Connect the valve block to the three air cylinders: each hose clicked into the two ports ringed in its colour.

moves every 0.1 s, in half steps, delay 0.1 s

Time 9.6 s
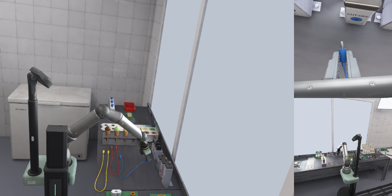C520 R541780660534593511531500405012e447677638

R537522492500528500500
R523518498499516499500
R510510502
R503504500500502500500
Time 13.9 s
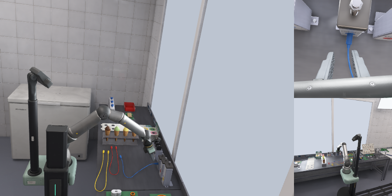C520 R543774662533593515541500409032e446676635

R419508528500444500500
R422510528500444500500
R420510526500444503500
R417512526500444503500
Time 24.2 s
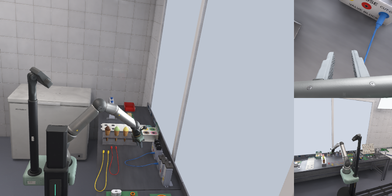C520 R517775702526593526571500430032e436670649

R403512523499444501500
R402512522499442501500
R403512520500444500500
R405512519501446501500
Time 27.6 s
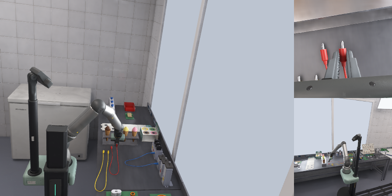C520 R472782713499593536600500503012e433665639

R575462428500544500500
R587484414501546501500
R588496410500546500500
R591502407500546500500
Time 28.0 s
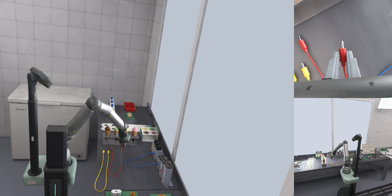C520 R490777695511593535595500469012e430662633

R591502410500546500500
R590502409500546500500
R590502409499546499500
R591502407499548499500
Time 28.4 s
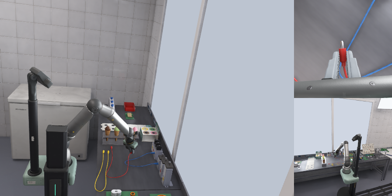C520 R510778675522593529578501438012e433665630

R588502410500546500500
R587502409500546500500
R588502407499546499500
R590502409499546499500
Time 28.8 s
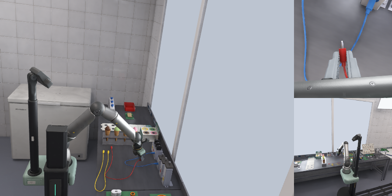C520 R529778654531593519552501414012e439670629

R590506412500546500500
R584516428500542500500
R573526449499536499500
R553526474499524499500
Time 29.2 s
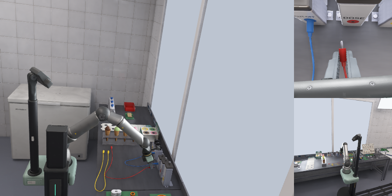C520 R545781639535593510525501403012e447677630

R533522494499512499500
R514512500
hold
hold
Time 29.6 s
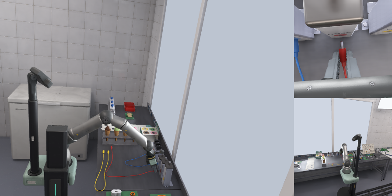C520 R552784637536593506517500401012e453683633

hold
R507500504
R514500506501502499500
R518502505
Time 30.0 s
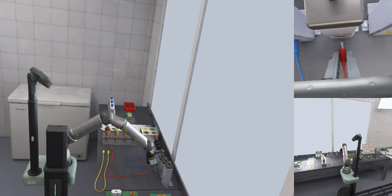C520 R553784638536593506517500401012e453684633

R518500505
R520498503
R520500503
R524502505
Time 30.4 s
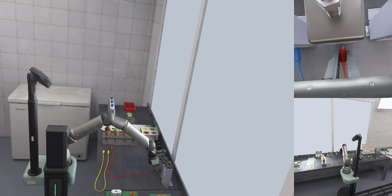C520 R556784638536593506516500401012e455686634

R525502506
R530502505
R532502505
R532502505
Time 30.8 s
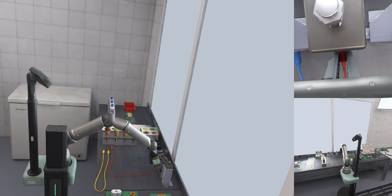C520 R558784638534594506516501401013e457690634

R528502506
hold
hold
R517502503
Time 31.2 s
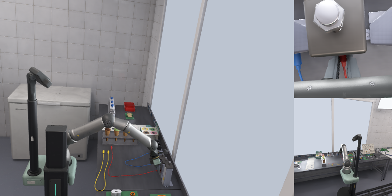C520 R558784638533594506516501401012e457690634

R507502502
R501502501e493490490
R497500500
R496500498
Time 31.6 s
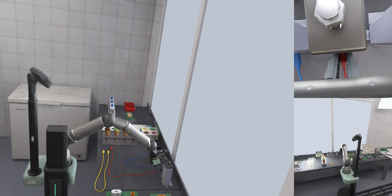C520 R558784638536593506516500401012e456688633

hold
hold
R500500500
hold
hold
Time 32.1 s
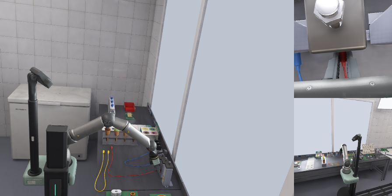C520 R558784638537593506516500401012e456688633

hold
R500500500500500500520
hold
hold
hold
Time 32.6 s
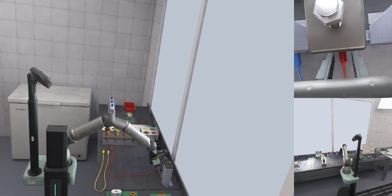C520 R558784638537593506516500401032e456688633

R497496500
R490484498
R476468501500494500500
R459448509500482500500
R439446525500470500500
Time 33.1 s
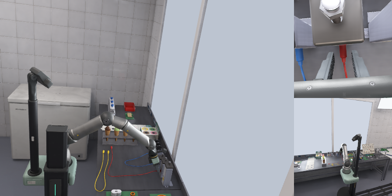C520 R555781638537593507518500402032e453684632

R418466550500460500500
R405492571499456501500
R402504580499454501500
R402508583501452501500
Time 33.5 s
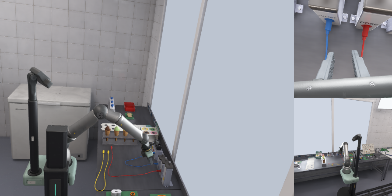C520 R538773649533593516544500410032e442672629

R401510581501452501500
R399510580500452500500
R399510580500454500500
R399510580501454501500
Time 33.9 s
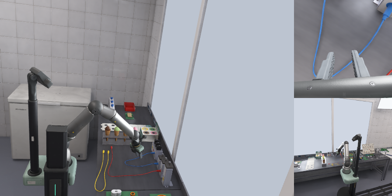C520 R516775667526593527573500432032e433665628

R401510581501452501500
R401508578499452501500
R398510578499454501500
R398510578501454501500
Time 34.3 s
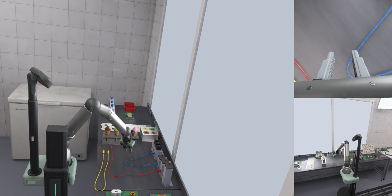C520 R492777687513593535594500467032e428661630

R401508578501452501500
R405508574500454500500e504504513
R412508567500460500500e507504516
R429506554501468501500e505504517
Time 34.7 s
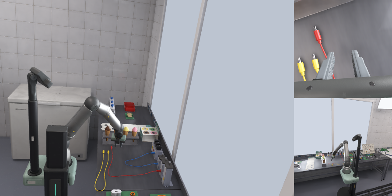C520 R470779704500593537600500501032e428662633

R451504538501476501500
R473504521501486501500
R488502508
hold
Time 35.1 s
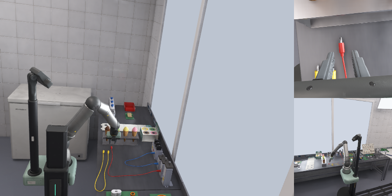C520 R461780711494593537599500516032e429662636

hold
R500510503
R498524507
R498538510499500499500
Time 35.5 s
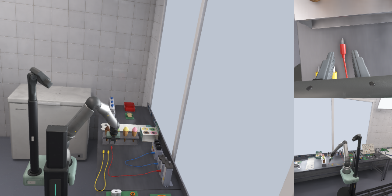C520 R460782712493593537599500517032e431663637

R497548511
R497544508
R500534503
R500520500
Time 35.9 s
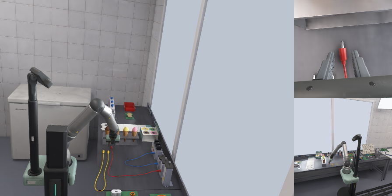C520 R460791714494593537599500517032e436668641

R500512500
hold
hold
R500500500500500500468
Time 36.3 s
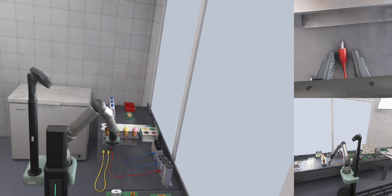C520 R460794714494593537599500517032e437669641

hold
hold
hold
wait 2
R500488500500502500500
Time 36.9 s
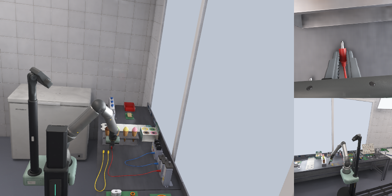C520 R460794714494593537599500517012e437669641

R500476500500504500500
R504458499500516500500
R514444500500530500500
R541438497500542500500
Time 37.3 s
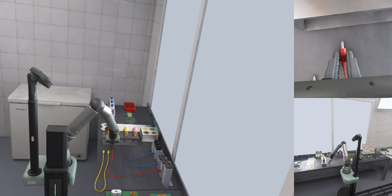C520 R460788714496593537599500511012e433665641

R572446495500548500500
R595468492500552500500
R608490491500556500500
R615500490500558500500
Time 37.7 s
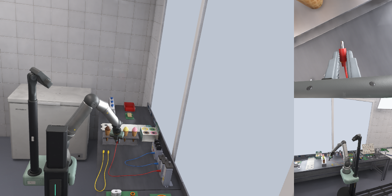C520 R474777712509593536597500475012e425661643

R615502490500556500500
R613502488500556500500
R613504488499556499500
R612504487499556499500
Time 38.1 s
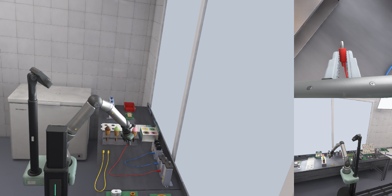C520 R500777710522593529577501437012e429665652

R612504487500556497500
R609508487500556497500
R602514491500552500500
R585520496500544500500
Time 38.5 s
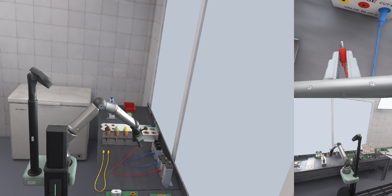C520 R524778707533593516544500410012e436675664

R565524499499536499500
R541522500499524499500
R523518501501512499500
R510510499
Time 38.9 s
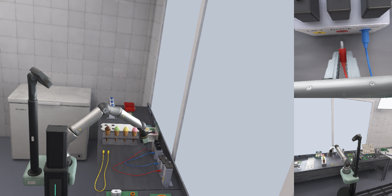C520 R539783706536593506518500402012e442687673

hold
hold
hold
R507500502
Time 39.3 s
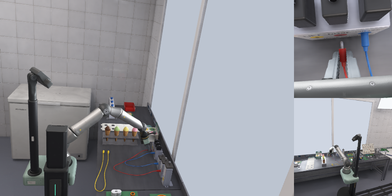C520 R540784706537593506516501401012e443689674

R515500505499500499500
R518500505
R517500506
R518500502
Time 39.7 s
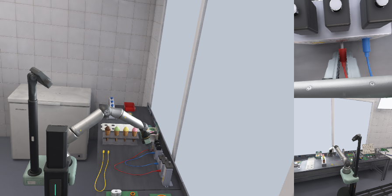C520 R543784707537593506516500401012e445691674

R520500503
R524500505
R524500505
R530502505
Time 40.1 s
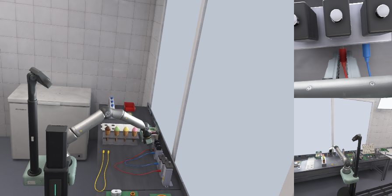C520 R545784707535594505516499401012e447694674

R531502506
R532502505
R530502505
hold
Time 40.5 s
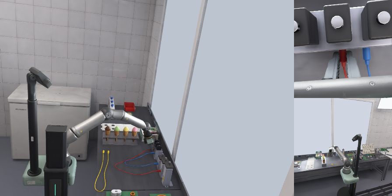C520 R546784707534594505516499401012e449696674

hold
R517502503
R507502502
R501502499
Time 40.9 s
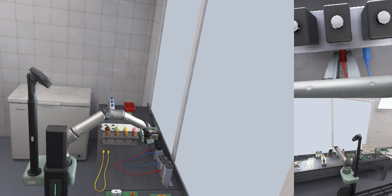C520 R546784707535594505516500401012e448696674

R496500498
hold
hold
R500498500500500500500
hold
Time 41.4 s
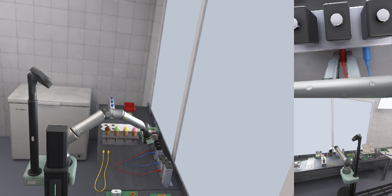C520 R546784707537593506516500401012e447694674

hold
hold
R500500500
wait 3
R500500500500500500520
hold
hold
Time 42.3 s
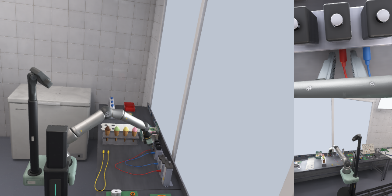C520 R547784707537593506516500401032e447694674

hold
hold
R494492500
R486478497
R468458495500488500500
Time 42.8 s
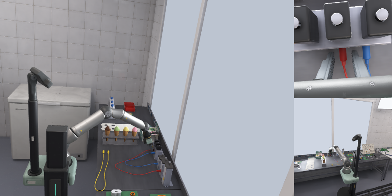C520 R546783707537593506516500401032e447693674

R446444493500470500500
R421452487500456497500
R400480482500450497500
R386500482500446500500
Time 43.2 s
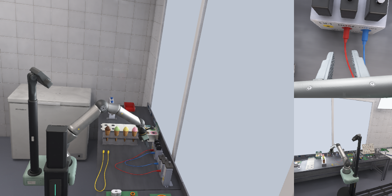C520 R528773705535592517545499411032e436674663

R383510482500444500500
R383512479501442499500
R383512479503442500500
R383512479503444500500
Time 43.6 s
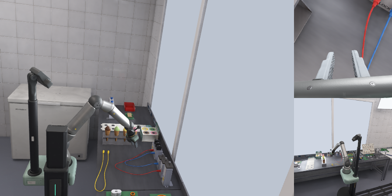C520 R502775701526591531578499438032e429663646

R382514480501444501500
R382514480501444501500
R382512478503444500500
R385512478503446500500
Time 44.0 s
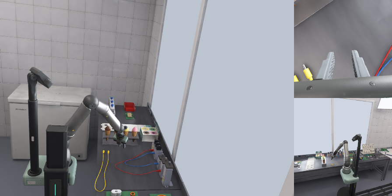C520 R476778696511591540597499476032e423659631

R393512481503448503500
R417508485503460503500
R445504489501474501500
R472502494500486503500
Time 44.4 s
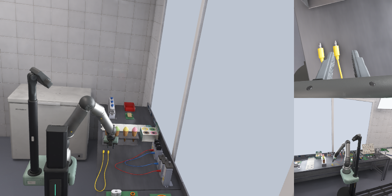C520 R457780693499590543600499506032e420658623

R490502498
hold
R501500501500500500500
hold
R500508503
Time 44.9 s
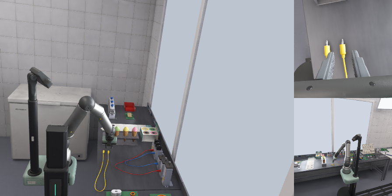C520 R456780692497590543600500509032e421658623

R498518507
R498532510
R498544513
R497546511
